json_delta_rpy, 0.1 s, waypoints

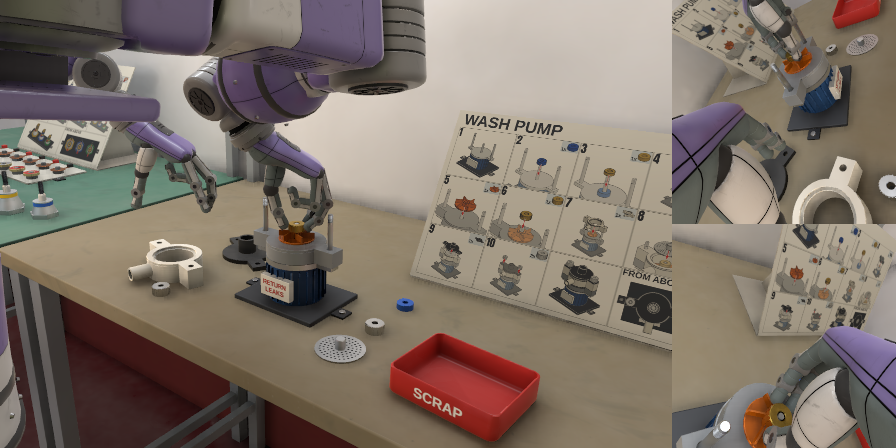R 469 2 128, 0 0 -100, 72 -70 0, 20, tips 15 29 124, 24 64 125, 6 65 125, -10 40 66. L 419 222 122, 0 0 -100, -58 82 0, 96, tips 15 10 123, 23 -104 125, 6 -104 125, -10 -40 66. Base. Camera -167 -525 416, 77 55 -33, 59 -81 3

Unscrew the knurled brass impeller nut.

{"right": {"position": {"x": 0.2, "y": 0.4, "z": 0.0}, "rotation": {"roll": 0.0, "pitch": 0.0, "yaw": 24.0}, "grip": 0.19, "thumb": {"thumb_x": -0.1, "thumb_y": 2.3, "thumb_z": 0.9}, "index": {"index_x": 0.0, "index_y": -1.1, "index_z": 0.3}, "middle": {"middle_x": 0.0, "middle_y": -1.4, "middle_z": -0.4}, "ring": {"ring_x": 0.0, "ring_y": -0.1, "ring_z": -0.8}}, "left": {"position": {"x": -0.1, "y": 0.1, "z": 0.0}, "thumb": {"thumb_x": 0.1, "thumb_y": 0.1, "thumb_z": 0.0}, "index": {"index_x": -0.1, "index_y": -0.1, "index_z": 0.2}, "middle": {"middle_x": 0.0, "middle_y": 0.3, "middle_z": 0.9}, "ring": {"ring_x": 0.0, "ring_y": 0.0, "ring_z": 0.1}}, "base": {"forward": 0.4, "left": -0.4, "turn_left": 0.0}}
